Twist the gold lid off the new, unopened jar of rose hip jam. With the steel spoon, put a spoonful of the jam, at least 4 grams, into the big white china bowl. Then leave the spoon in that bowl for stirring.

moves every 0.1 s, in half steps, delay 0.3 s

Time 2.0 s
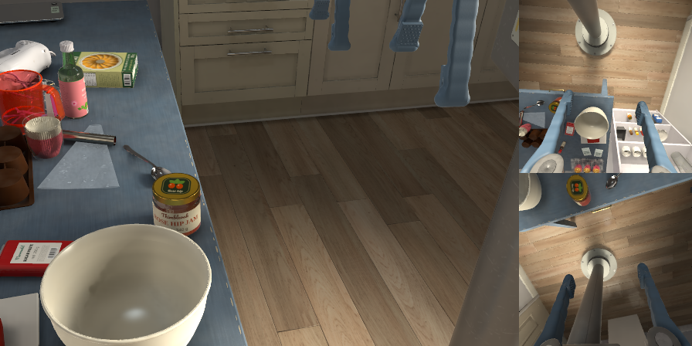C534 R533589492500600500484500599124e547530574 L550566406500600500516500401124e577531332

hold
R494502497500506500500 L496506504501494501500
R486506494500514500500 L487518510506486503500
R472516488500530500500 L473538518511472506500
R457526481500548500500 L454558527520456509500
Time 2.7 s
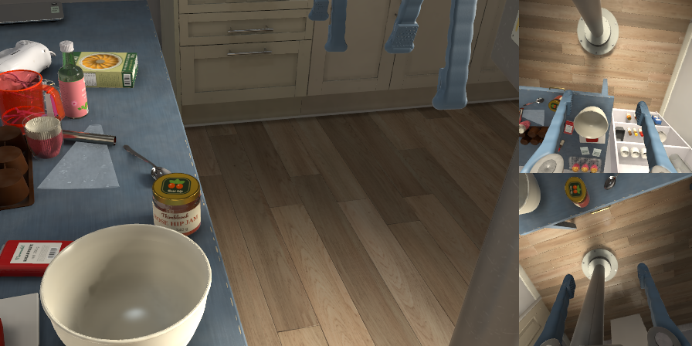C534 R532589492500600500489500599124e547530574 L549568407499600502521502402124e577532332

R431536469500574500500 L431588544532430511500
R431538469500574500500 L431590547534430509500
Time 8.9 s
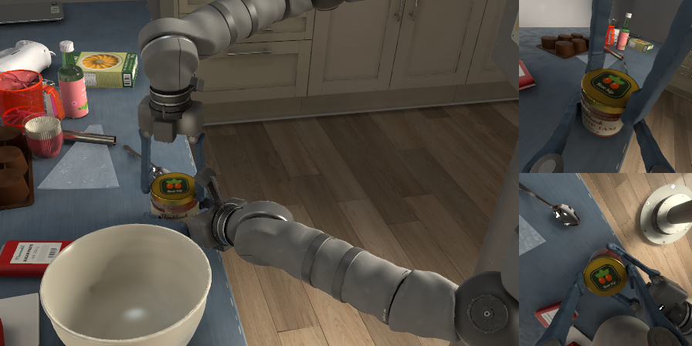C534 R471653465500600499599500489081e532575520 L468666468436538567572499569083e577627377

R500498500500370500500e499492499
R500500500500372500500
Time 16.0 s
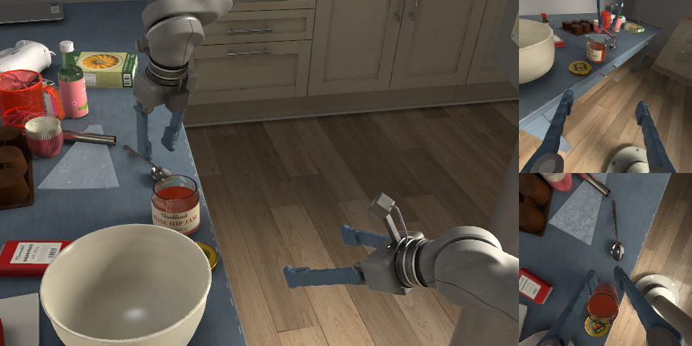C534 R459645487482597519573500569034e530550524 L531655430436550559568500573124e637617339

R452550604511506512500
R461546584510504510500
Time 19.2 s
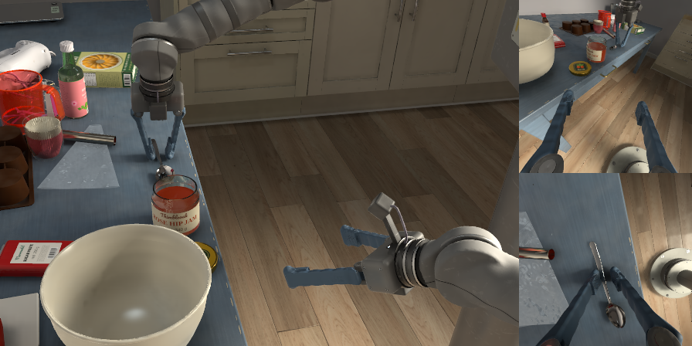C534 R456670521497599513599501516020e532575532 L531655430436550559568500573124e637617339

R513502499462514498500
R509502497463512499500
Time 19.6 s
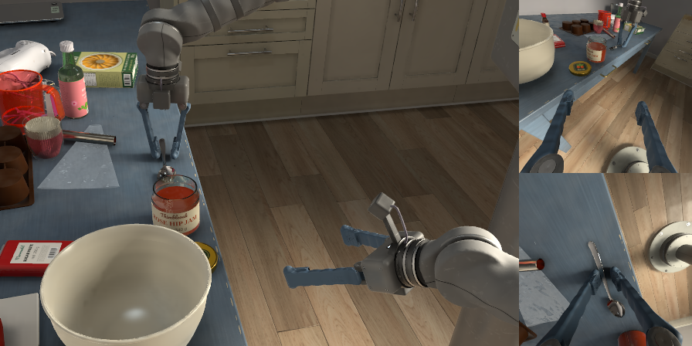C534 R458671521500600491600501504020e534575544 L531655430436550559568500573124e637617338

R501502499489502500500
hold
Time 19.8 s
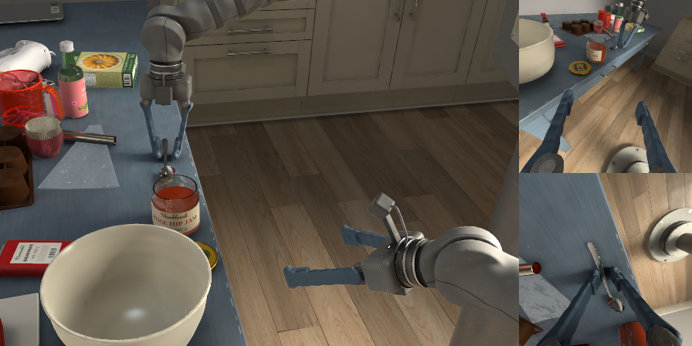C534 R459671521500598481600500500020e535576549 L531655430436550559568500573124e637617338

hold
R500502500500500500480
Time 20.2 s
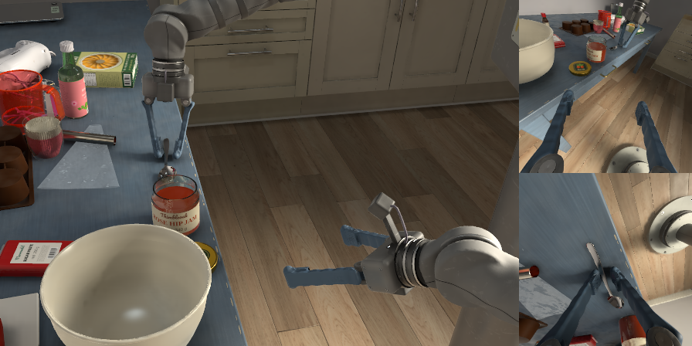C534 R459671521499597474600500498020e536578552 L531655430436550559568500573124e637617339

hold
hold
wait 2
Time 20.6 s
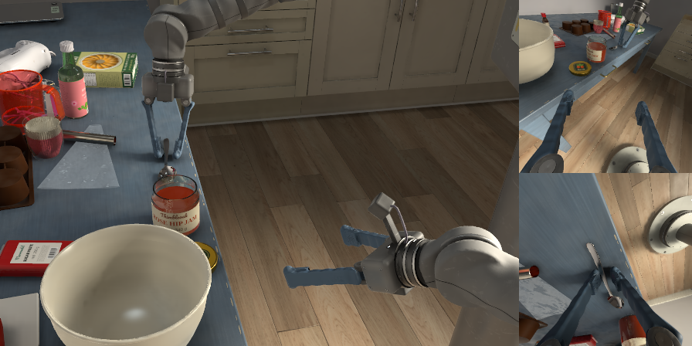C534 R459671521499597474600500498020e536578552 L531655430436550559568500573124e637617339

hold
hold
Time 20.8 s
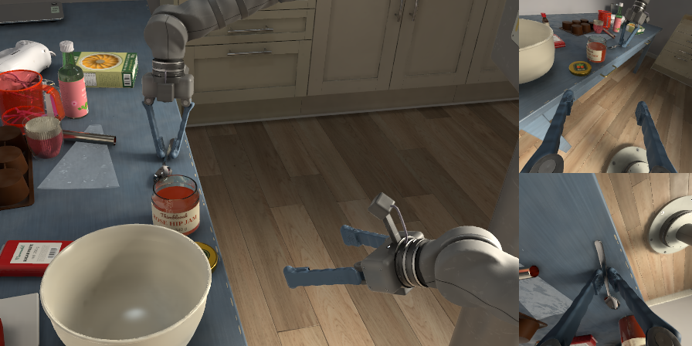C534 R459671521499597474600500498008e536578552 L531655430436550559568500573124e637617339

hold
R500498500500500503500
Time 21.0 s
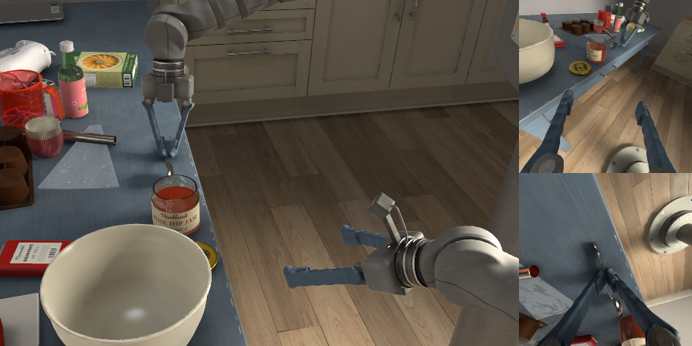C534 R459671521499597474600500498000e536578552 L531655430436550559568500573124e637617339

R500498500500500508500
R499498501500502517500
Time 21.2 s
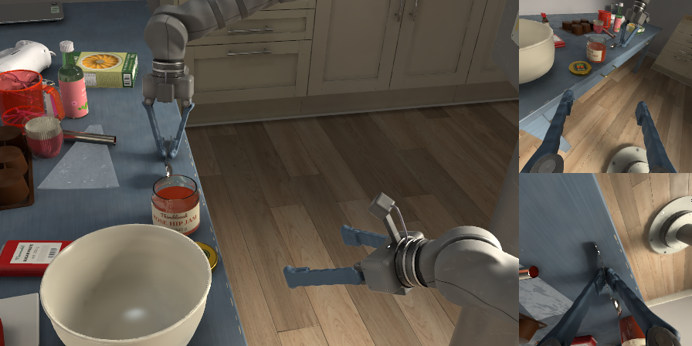C534 R459671521499597474600500498001e537578552 L531655430436550559568500573124e637617339

R497496500499500523500
R497496500499500528500
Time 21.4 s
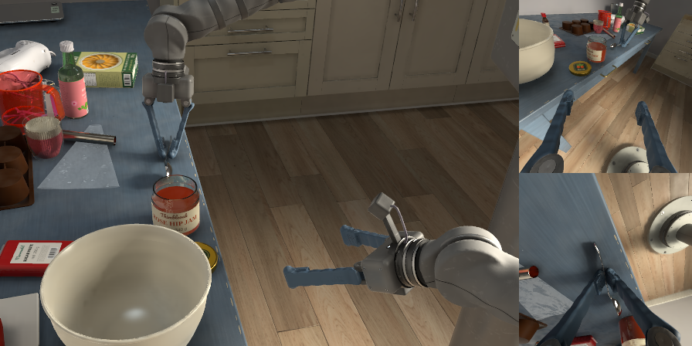C534 R459671521499597474600501498001e537578552 L531655430436550559568500573124e637617339

R499494499499500528500
R500494500499500523500
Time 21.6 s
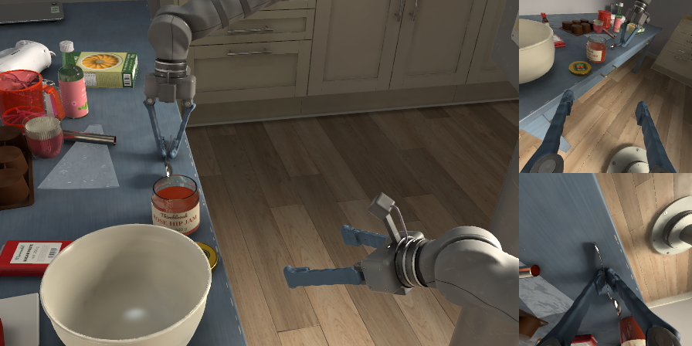C534 R459671521495597475600504498001e538577557 L531655430436550559568500573124e637617339

R501496499500500517530
hold
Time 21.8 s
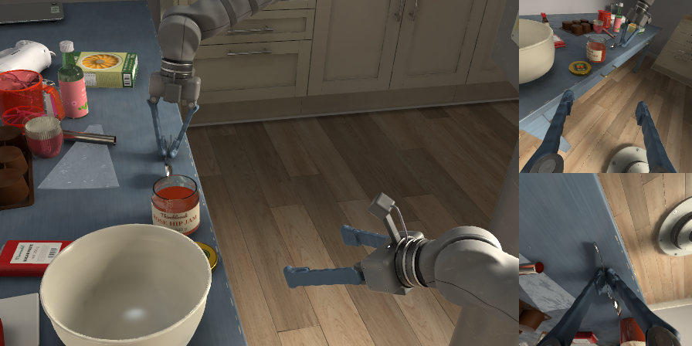C534 R459671521488596475599512498001e540576563 L531655430436550559568500573124e637617339

R501500499
hold
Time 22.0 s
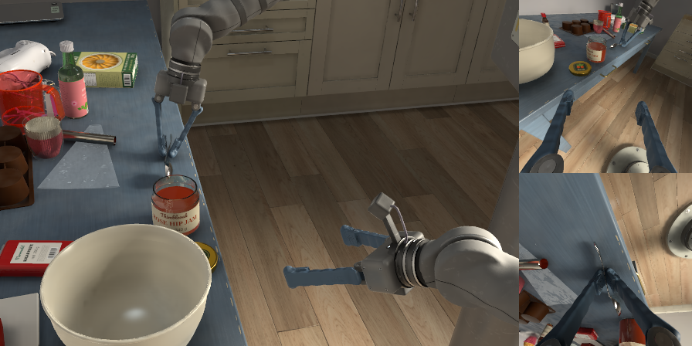C534 R459670521480595475598520498001e542575568 L531655430436550559568500573124e636617338

hold
R506508500
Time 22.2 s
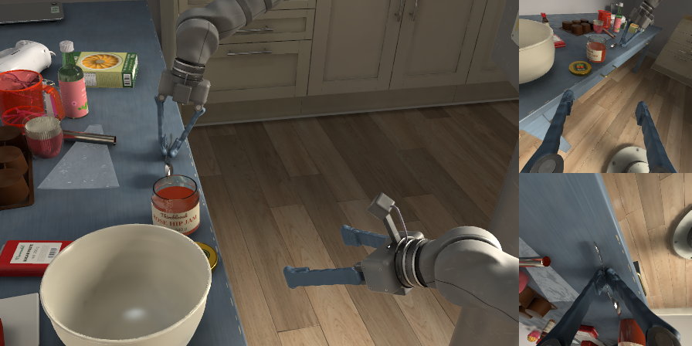C534 R459670521476594475597524498001e543575570 L531655430436550559568500573124e637617339

hold
R507508502500500494500
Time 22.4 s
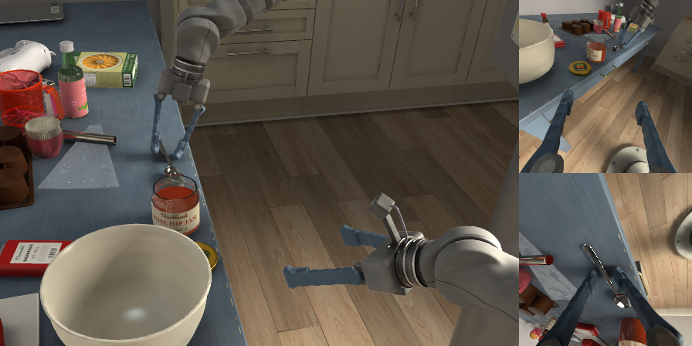C534 R458669521475594475597525498035e543575571 L531655430436550559568500573124e637617339

R508508500499500490500
R510506502499500482500
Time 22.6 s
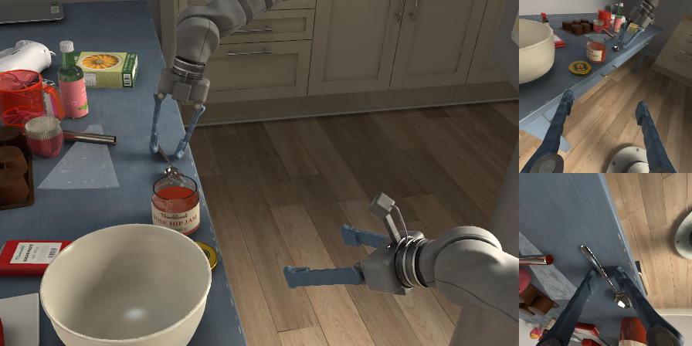C534 R458669521475594475597525498035e543575571 L531655430436550559568500573124e637617339

R511506500499500476500
R511504500499500470500
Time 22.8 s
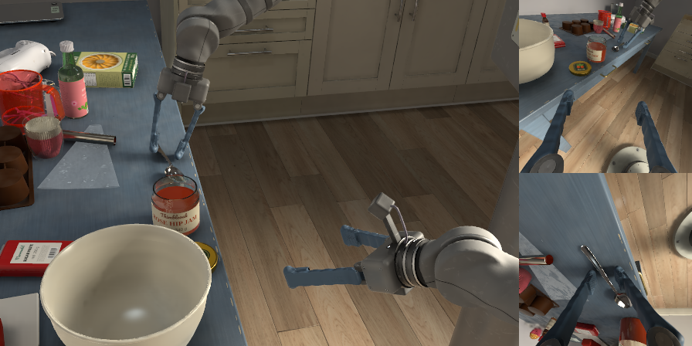C534 R458669521476594475597524498035e543575570 L531655430436550559568500573124e637617339

R510500499499500470500
R507498499499500476500
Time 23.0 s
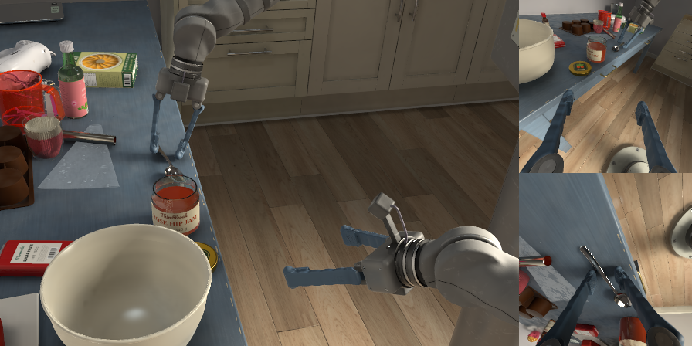C534 R459669521481595474598519498036e541575567 L531655430436550559568500573124e637617339

R504496499500500483500
hold
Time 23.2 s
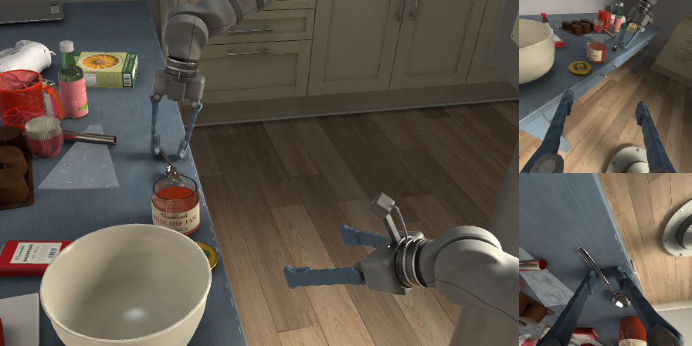C534 R460670521487596474599513498036e540575565 L531655430436550559568500573124e637617339

hold
hold
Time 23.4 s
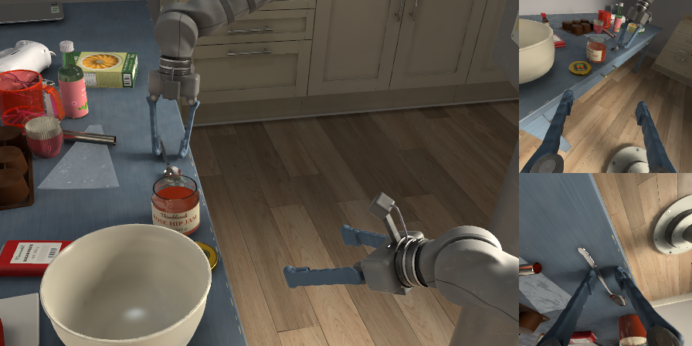C534 R460669521495596474600504498036e538576559 L531655430436550559568500573124e637617339

hold
R499500499500494500494
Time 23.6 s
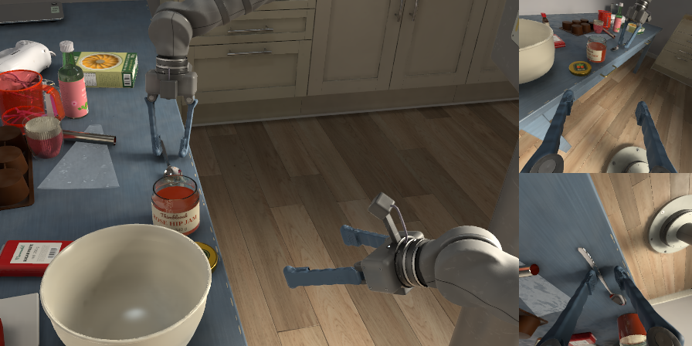C534 R461669521499597474600501498036e537576556 L531655430436550559568500573124e637617339

R497502497501488501500
R493502496501478504500
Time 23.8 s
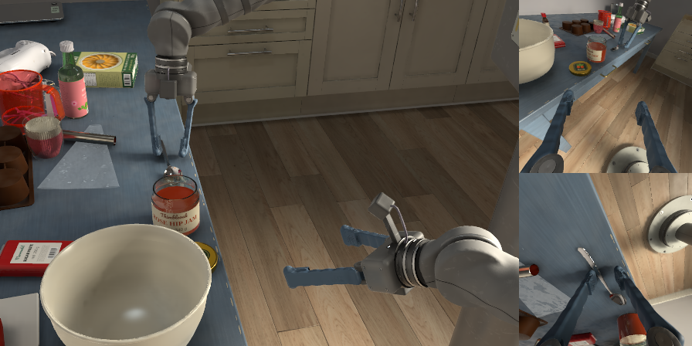C534 R461669521499597474600500498036e537576556 L531655430436550559568500573124e637617339

R489504494501470507500
R487504495501466507500
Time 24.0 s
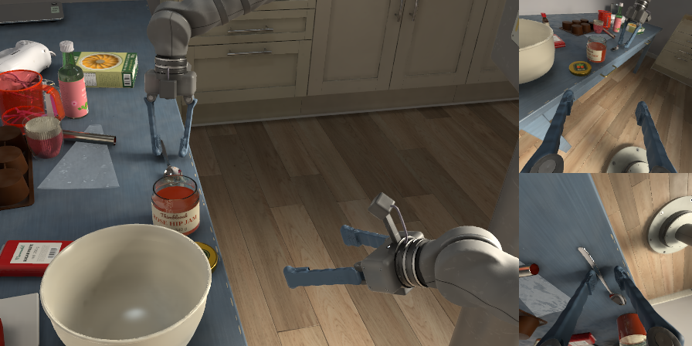C534 R461669521499597474600501500036e537576556 L531655430436550559568500573124e637617339

R489506494501468507500
R493508496501478504500
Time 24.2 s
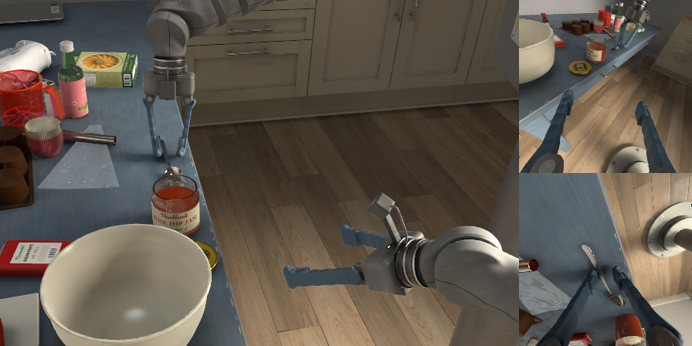C534 R460669520500597475600502506030e537577554 L531655430436550559568500573124e637617339

R496508498501486501500
hold
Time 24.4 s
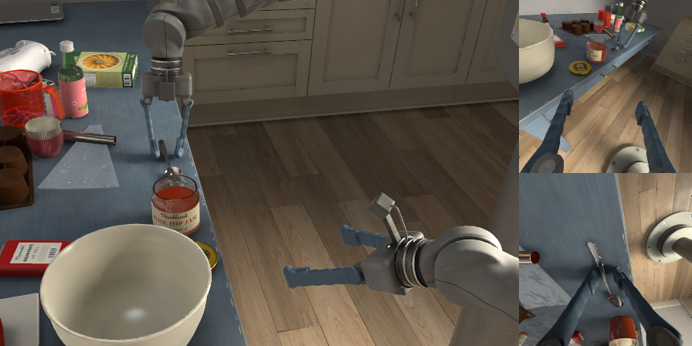C534 R459670520500597475599504517030e536577551 L531655430436550559568500573124e637617339

hold
hold
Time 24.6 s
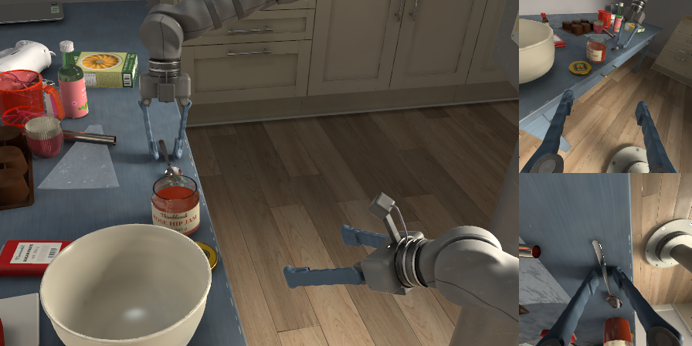C534 R458670519501597475597505523030e535578548 L531655430436550559568500573124e637617339

R497504500500500503470
hold
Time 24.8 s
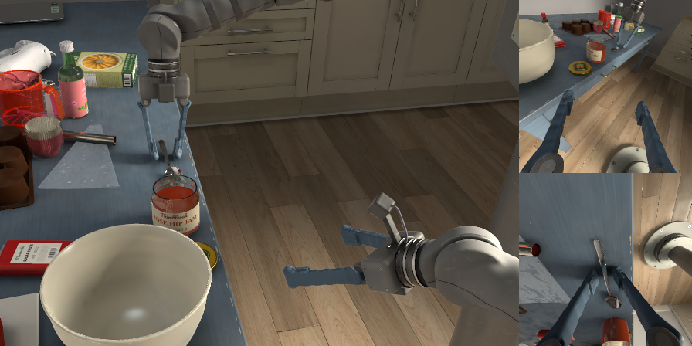C534 R458670519502597475597504525031e535579546 L531655430436550559568500573124e637617339

hold
hold
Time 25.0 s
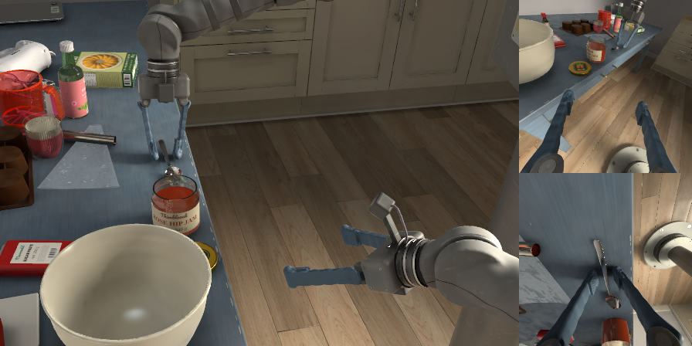C534 R458670519502597475597504525030e535579545 L531655430436550559568500573124e637617339

R500504500
hold
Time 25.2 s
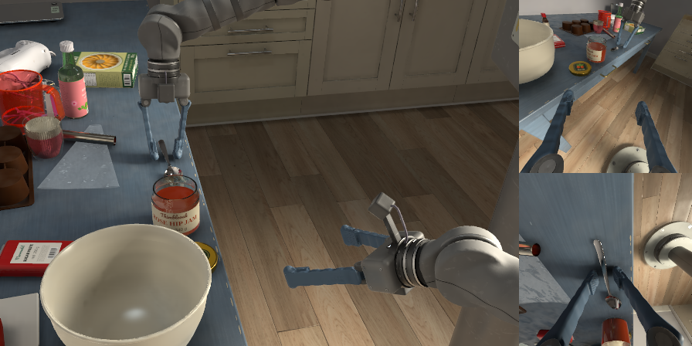C534 R459670519501597475597505525024e535579546 L531655430436550559568500573124e637617339

hold
hold
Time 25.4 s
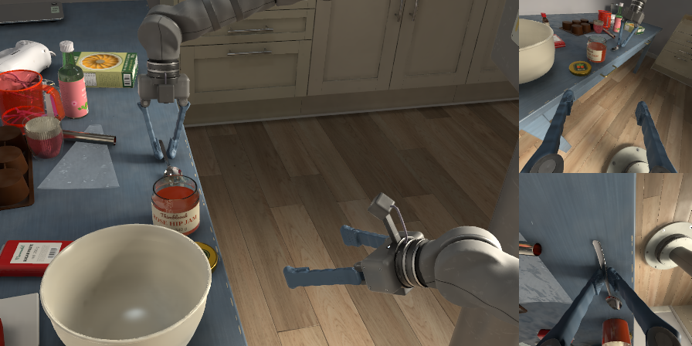C534 R458671519501597475597506525007e535579546 L531655430436550559568500573124e637617339

R501490501
R501474501
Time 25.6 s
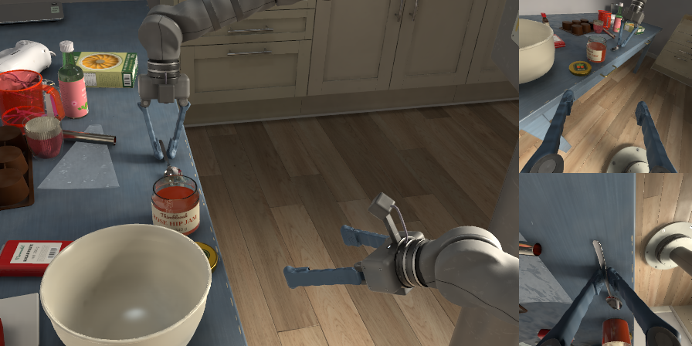C534 R458671519501597475597506525007e535579547 L531655430436550559568500573124e637617339

R500444500
R500422494503498500500
R498412483508494503500
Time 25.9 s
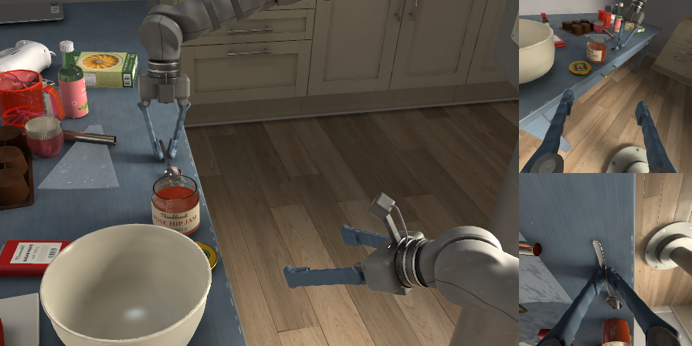C534 R458671519501597475597506525007e535579547 L531655430436550559568500573124e637617339

R496414470514488509500
R493422455521482513500
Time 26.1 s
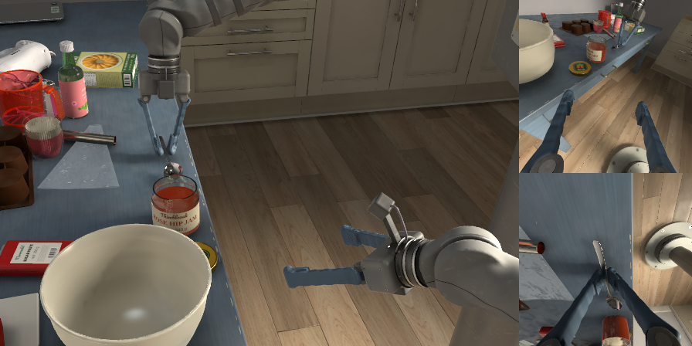C534 R458667519500597475597506525007e535576550 L531655430436550559568500573124e637617339

R491432445527478516500
R492436436531476518500
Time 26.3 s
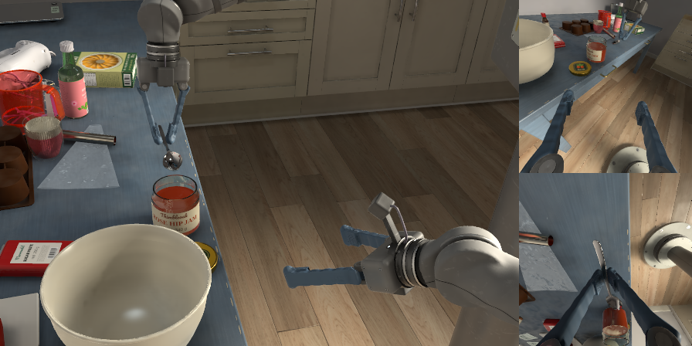C534 R458659518500597477596506526007e535571553 L531655430436550559568500573124e637617339

R490438435532476519500
R490438438532474519500
